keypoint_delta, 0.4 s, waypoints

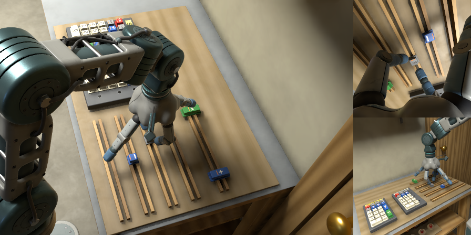R 22 806 521, 0 100 1, -65 0 76, 30, tips 0 -25 158, 124 0 138, 0 25 158, -124 0 138. Camera 865, 8 82 57, 100 -10 0

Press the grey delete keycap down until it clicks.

R500500501513500533487501464t500500500i499500500m500500500r500500500
